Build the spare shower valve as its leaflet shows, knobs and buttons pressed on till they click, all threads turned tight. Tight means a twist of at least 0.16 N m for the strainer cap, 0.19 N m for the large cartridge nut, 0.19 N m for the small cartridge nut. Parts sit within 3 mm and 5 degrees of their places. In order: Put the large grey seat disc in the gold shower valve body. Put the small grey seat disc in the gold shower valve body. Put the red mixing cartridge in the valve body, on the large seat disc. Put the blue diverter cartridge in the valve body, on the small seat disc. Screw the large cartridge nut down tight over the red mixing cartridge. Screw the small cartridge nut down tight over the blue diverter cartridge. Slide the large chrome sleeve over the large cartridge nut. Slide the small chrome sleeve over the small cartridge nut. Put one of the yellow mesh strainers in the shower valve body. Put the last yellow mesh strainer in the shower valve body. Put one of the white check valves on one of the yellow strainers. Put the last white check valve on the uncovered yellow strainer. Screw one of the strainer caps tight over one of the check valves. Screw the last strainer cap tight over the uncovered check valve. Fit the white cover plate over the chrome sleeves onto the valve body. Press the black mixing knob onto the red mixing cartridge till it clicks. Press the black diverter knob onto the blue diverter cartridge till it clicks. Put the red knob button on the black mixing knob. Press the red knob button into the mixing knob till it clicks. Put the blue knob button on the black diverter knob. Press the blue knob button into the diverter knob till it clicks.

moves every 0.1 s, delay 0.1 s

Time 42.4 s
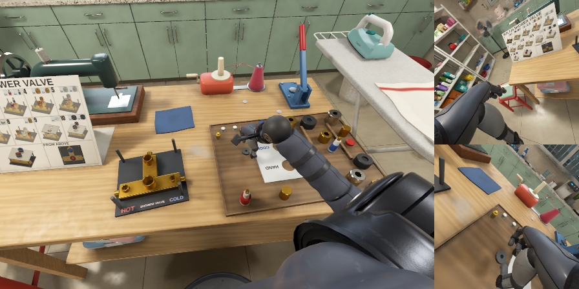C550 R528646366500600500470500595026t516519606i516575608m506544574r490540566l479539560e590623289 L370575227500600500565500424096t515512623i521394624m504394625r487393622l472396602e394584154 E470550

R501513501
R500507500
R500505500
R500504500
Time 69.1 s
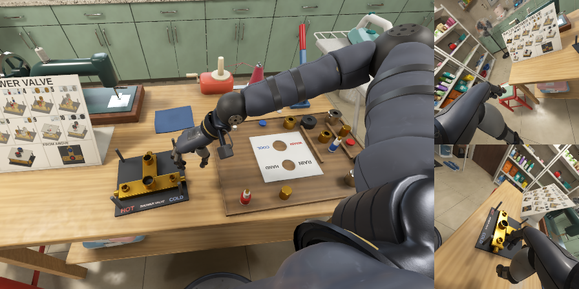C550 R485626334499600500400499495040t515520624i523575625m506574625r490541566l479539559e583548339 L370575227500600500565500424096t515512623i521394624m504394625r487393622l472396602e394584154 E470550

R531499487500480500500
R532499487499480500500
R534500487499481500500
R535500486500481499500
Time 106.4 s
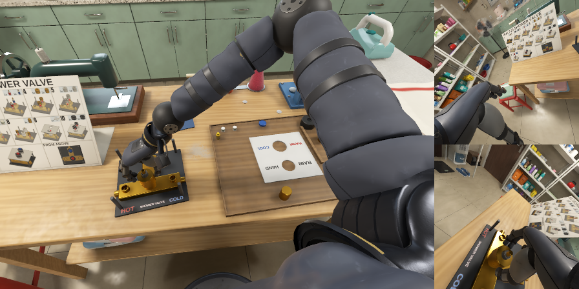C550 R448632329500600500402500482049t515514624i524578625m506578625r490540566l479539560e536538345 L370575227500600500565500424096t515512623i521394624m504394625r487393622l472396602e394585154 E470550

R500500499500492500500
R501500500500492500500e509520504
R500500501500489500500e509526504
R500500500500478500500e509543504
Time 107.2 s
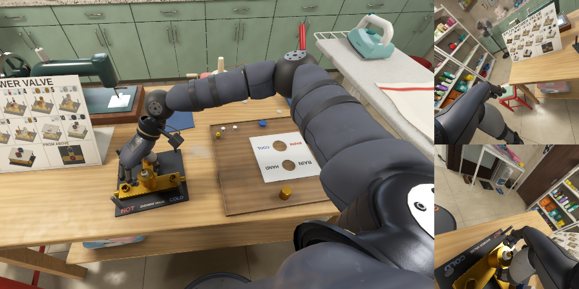C550 R448632329500600500426500433049t515515624i524579625m506578625r490540566l479539560e540564347 L370575227500600500565500424096t515512623i521394624m504394625r487393622l472396602e394584154 E470550

R499500499500449500500e454506490
R499500500500448500500
R500500500501448500500
R500500500501458499500e459495485
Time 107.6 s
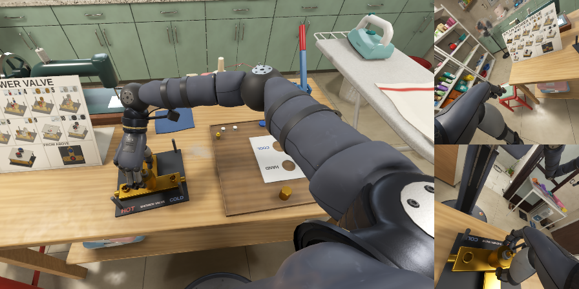C550 R448632329499600499492499400049t515515624i524579625m506578625r490540566l479539560e523569343 L370575227500600500565500424096t515512623i521394624m504394625r487393622l472396602e394585154 E470550

R500499500501479499500
R500499501501494499500
hold
hold
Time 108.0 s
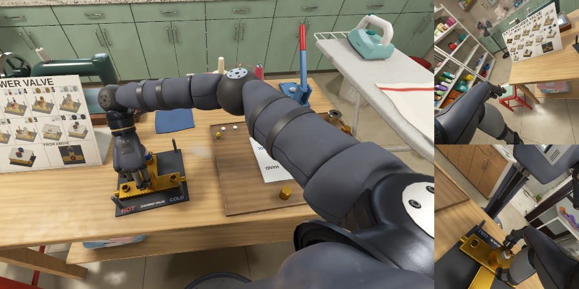C550 R449631329500600499530499405049t515515624i524579625m506578625r490540566l479539560e512568340 L370575227500600500565500424096t515512623i521394624m504394625r487393622l472396602e395585154 E470550

R500501501501502500500t500505500i500495500m500495500
R500502500501504500500
R501501500500504500500t500505500i500495500m500495500
R501500500500503500500t500501500i500501500m500501500
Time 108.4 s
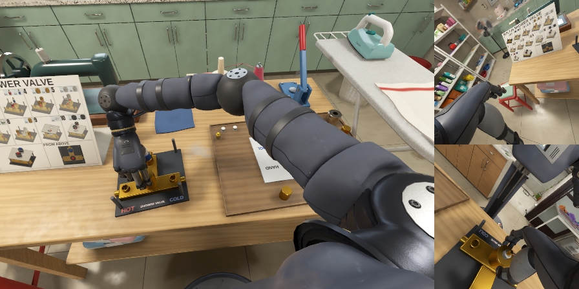C550 R449632329500600500527500404042t515518624i524575625m506575625r490540566l479539560e513568340 L370575227500600500565500424096t515512623i521394624m504394625r487393622l472396602e394585154 E470550

R500500500500504500500t501509499i499496500m500496499r500500499l500500499
R500500500500508500500t502519496i499491498m500491497r500500497l501500497
R500500500500516500500t503526493i499487497m500487496
R500500500500525500500r500500497l501501497
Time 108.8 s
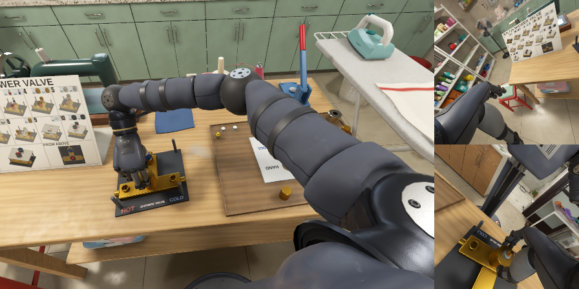C550 R449632329500600500520500402040t514520624i524574625m506574625r490540565l479539558e515568341 L370575227500600500565500424096t515512623i521394624m504394625r487393622l472396602e394585154 E470550

R501500500500537501500t503525493i498486497m499487496r500500497l501501497e536501512
R501500500500546501500
R500500500500550500500t503525493r500500497l500500498e546493511
R500500500500550500500
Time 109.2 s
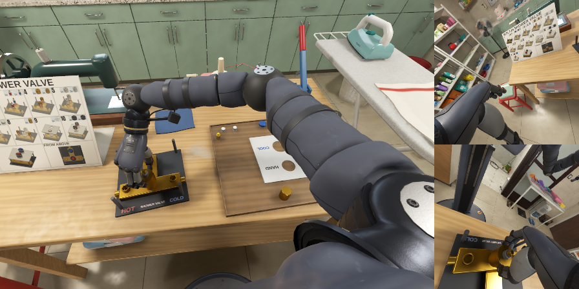C550 R449633329500600500468500405038t514521624i524574625m506574625r491540561l480540555e529569345 L370576227500600500565500424096t515512623i521394624m504394625r487393622l472396602e395585154 E470550

R500500500500546501500r500501497l500500498e534483506
R499500500500541501500e523472504
R499500500500536500500
R499500500500530500500m500488497r499501499l500501499
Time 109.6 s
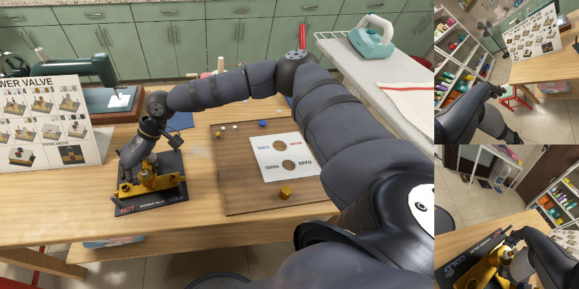C550 R448631329500600500415500447038t515521624i524574625m506573625r491541558l479540552e542560348 L370574227500600500565500424096t515512623i521394624m504394625r487393622l472396602e394584154 E470550

R499500500500526501500e498472499
R499500500500524500500e493471498
R500500500500524500500r500501499l500501499
R500501500500527500500
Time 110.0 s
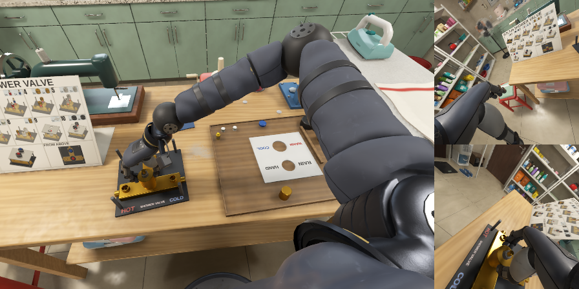C550 R448632329500600500401500485038t515520624i524573625m506573625r490542557l479541552e542549348 L370575227500600500565500424096t515512623i521394624m504394625r487393622l472396602e394585154 E470550

R500501500500530500500
R499500501500532500500
R499500501500538500500e489519500
R499500501500545500500
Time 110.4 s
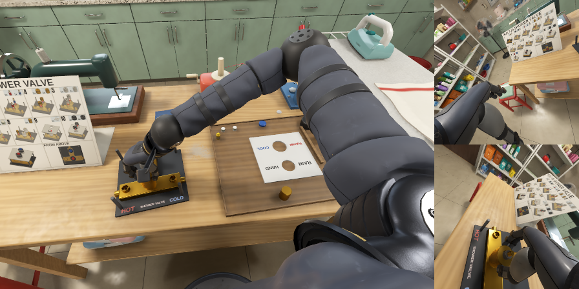C550 R448632329500600500404500527038t514520624i524573625m506573625r490542556l478542551e542554348 L370575227500600500565500424096t515512623i521394624m504394625r487393622l472396602e394585154 E470550

R499500501500550500500e469519496
R499500501500552500500e460515493
R499500502501552499500
R499500502501552499500
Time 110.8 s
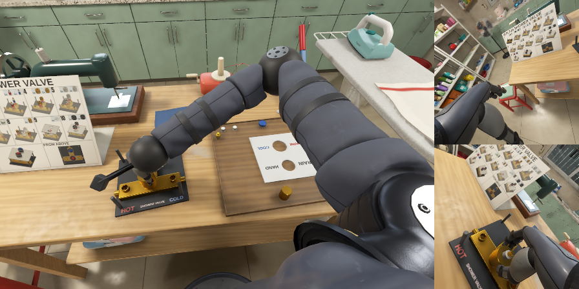C550 R448632329499600499437500578038t514520624i524573625m506573625r490542556l478542551e531561346 L370575227500600500565500424096t515512623i521394624m504394625r487393622l472396602e394585154 E470550

R499500502500552499500t503527493i499488498e460517485
R500500501500552499500e461513483
R500500501500552499500e462498483
R500501501500552499500e463480483
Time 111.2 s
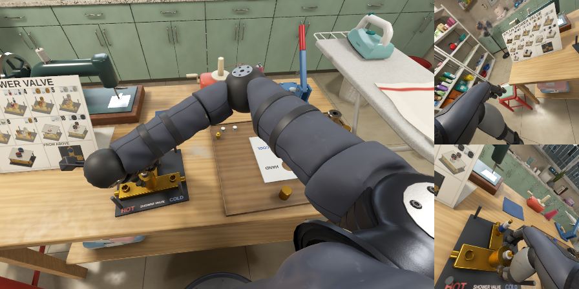C550 R448632329499600500519500598038t513519624i524572625m506572625r490542556l478542551e514568340 L370575227500600500565500424096t515512623i521394624m504394625r487393622l472396602e394585154 E470550

R501500501500552499500e467479483
R500500501500551499500e476494485
R500500501499536499500t506527493
R501500501499516500500
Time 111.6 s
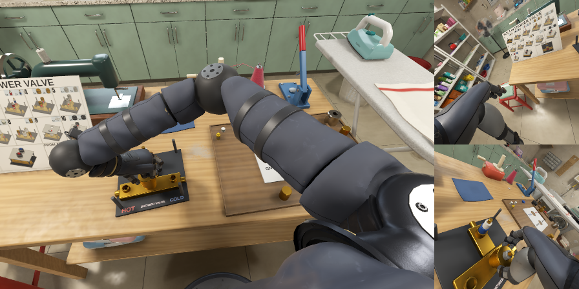C550 R448633330499600501576500565038t513520624i524572625m506573625r490542556l478542551e501563334 L370575227500600500565500424096t515512623i521394624m504394625r487393622l472396602e395585155 E470550

R501500501499504500500
hold
R500500501t505525494i498490498m500489497
R500500501499496499500t502511498i499495499m500495499
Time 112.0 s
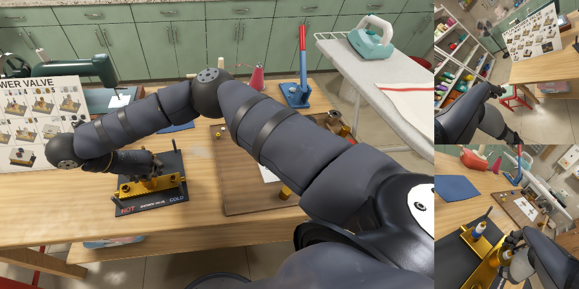C550 R448632330500600501589500546038t514520624i524572625m506573625r490542556l478542551e500564333 L370575227500600500565500424096t515512623i521394624m504394625r487393622l472396602e394585154 E470550

R500499501499490500500t500499500i501500500m500501500e499491501
R500499501499483500500t500498500i500501500m500502500e501480502
R500499500499476500500t499497500i500503500m500503500
R500499500500466500500t499497500i500505500m500503500
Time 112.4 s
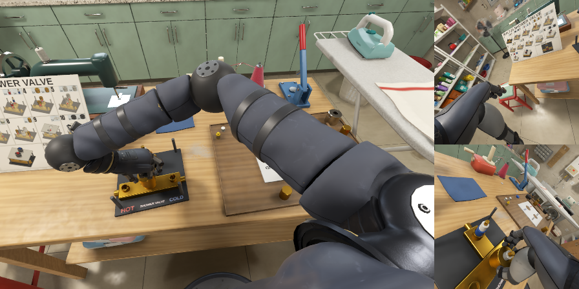C550 R448632330500600501584500555041t514518624i525573626m505574625r490542556l478542551e500559333 L370575227500600500565500424096t515512623i521394624m504394625r487393622l472396602e394584154 E470550

R501500499500456500500t500496500i500505500m500504500r500498502l500498502
R501500500500451499500t501498500m501502500r500498506l500498505
R501500500500450499500l500499504
R500500499500450500500t501501500l501500503
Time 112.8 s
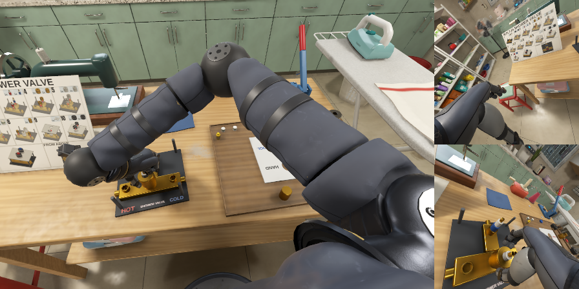C550 R448632330500600500541500591049t513514624i524578626m505578625r490541557l478540552e506553337 L370575227500600500565500424096t515512623i521394624m504394625r487393622l472396602e394585154 E470550

R500500499499449500500r500500502
R501500500499449500500r500500502l500500502
R501500500500450501500r500500502e541489512
R500500500500450501500r500500502l500500502
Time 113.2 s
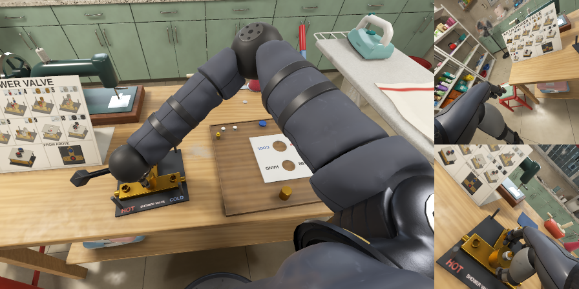C550 R448632329501600500457500590049t514515624i524579626m506579625r490540563l479540556e521548343 L370575227500600500565500424096t515512623i521394624m504394625r487393622l472396602e394585154 E470550

R500500500499450500500r500500502e533487505
R500499501499452500500r500500502l501500502
R500500501499455500500e506471495
R500500500499463501500
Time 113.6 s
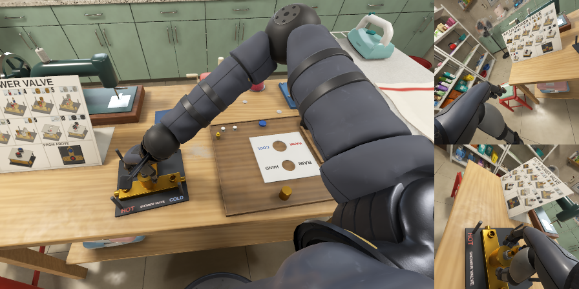C550 R448632329501600501407501537049t514515624i524579626m506579625r490540565l479540559e534541346 L370575227500600500565500424096t515512623i521394624m504394625r487393622l472396602e394585154 E470550

R499498501499477501500l500499500
R499499502499488501500
R499500501500493500500e487486492
R499500501500494500500e489489493
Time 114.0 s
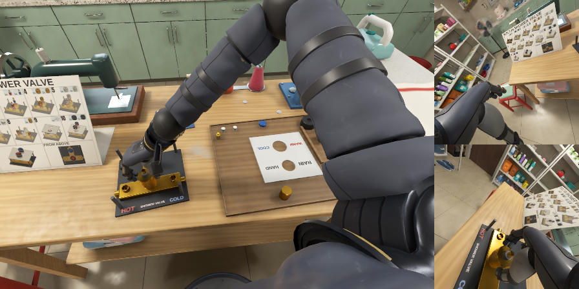C550 R448632329500600500400500498049t515515624i524579626m506579625r490540566l479539559e530529341 L370575227500600500565500424096t515512623i521394624m504394625r487393622l472396602e395585154 E470550

R496500501501494501500e507513506
R498500501501493501500e533542520
R504500501499492499500e536545519
R504499502499491499500t501503500e522530510
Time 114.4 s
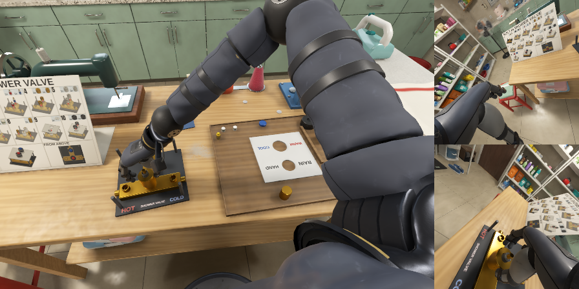C550 R447632329499600501401499488051t514513624i524579626m506579625r490540566l479539559e534535344 L370575227500600500565500424096t515512623i521394624m504394625r487393622l472396602e395585155 E470550

R501500500500492500500t501501500
R499500499500492500500
R499500499500492500500
R501500500500492500500e505515502
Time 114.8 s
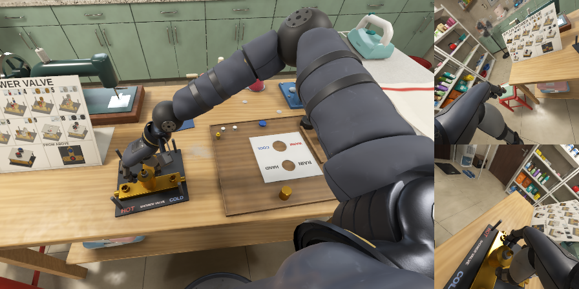C550 R448632329500600500403500476049t515515624i524579626m506579625r490540566l479539559e540545347 L370575227500600500565500424096t515512623i521394624m504394625r487393622l472396602e395585154 E470550

R501500501500491500500e506521502
R500500500500481500500e508538503 Le500499500
R500500499500469500500e504549501
R501501500500462500500 Le502499499
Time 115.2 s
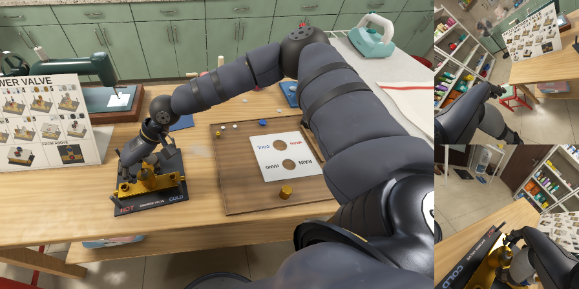C550 R448631329500600500407500463049t515515624i524579626m506579625r490540566l479539559e542554348 L370574227500600500565500424096t515512623i521394624m504394625r487393622l472396602e394584154 E470550

R501501500500456500500e476528495
R500499501500451500500
R500501500500449500500
R499500500500449500500e451501488
